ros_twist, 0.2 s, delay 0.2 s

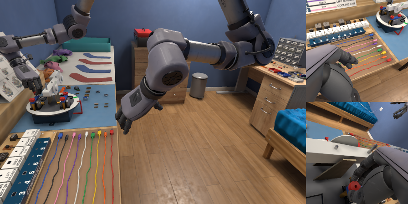R 347 -422 147, -2 3 -100, -33 94 3, 16, tips 15 30 124, 22 60 126, 5 62 125, -12 43 56, -28 40 51. L 180 211 268, -53 -26 -81, -77 55 32, 96, tips 15 12 123, 26 -105 124, 5 -106 125, -16 -106 122, -40 -102 103. Base. Camera 493 598 568, -60 -65 -46, -75 66 5

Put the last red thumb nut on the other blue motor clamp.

right_twist: {linear: {x: -0.001, y: 0.001, z: -0.004}, angular: {x: 0.00, y: 0.00, z: 0.00}}
right_gripper: {position: 0.001}
right_thumb: {thumb_x: 0.000, thumb_y: 0.000, thumb_z: 0.000}
right_index: {index_x: 0.000, index_y: 0.000, index_z: 0.000}
right_middle: {middle_x: 0.000, middle_y: 0.000, middle_z: 0.000}
right_ring: {ring_x: 0.000, ring_y: 0.000, ring_z: 0.000}
right_little: {little_x: 0.000, little_y: 0.000, little_z: 0.000}
left_twist: {linear: {x: 0.000, y: 0.000, z: 0.000}, angular: {x: 0.00, y: 0.00, z: 0.00}}
left_gripper: {position: 0.096}
left_thumb: {thumb_x: 0.000, thumb_y: 0.000, thumb_z: 0.000}
left_index: {index_x: 0.000, index_y: 0.000, index_z: 0.000}
left_middle: {middle_x: 0.000, middle_y: 0.000, middle_z: 0.000}
left_ring: {ring_x: 0.000, ring_y: 0.000, ring_z: 0.000}
left_little: {little_x: 0.000, little_y: 0.000, little_z: 0.000}
cmd_vel: {linear: {x: 0.000, y: 0.000}, angular: {z: 0.00}}
